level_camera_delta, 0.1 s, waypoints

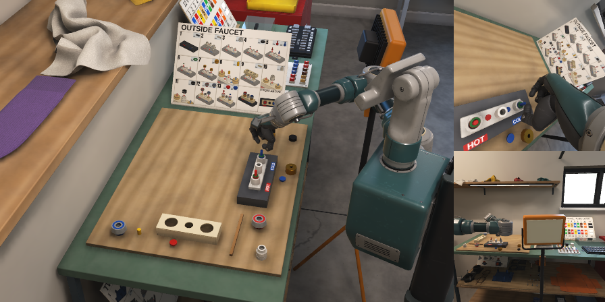R 105 1037 1391, 1 100 1, -54 0 84, 8, tips 18 30 106, 18 64 108, 7 43 74, -10 41 66, -21 39 60. Base. Camera 1152, 0 60 80, 100 0 0

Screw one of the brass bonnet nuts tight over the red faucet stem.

R500486500500500500501t500499501i500500500m500500500r500499499l500500500 B500500500
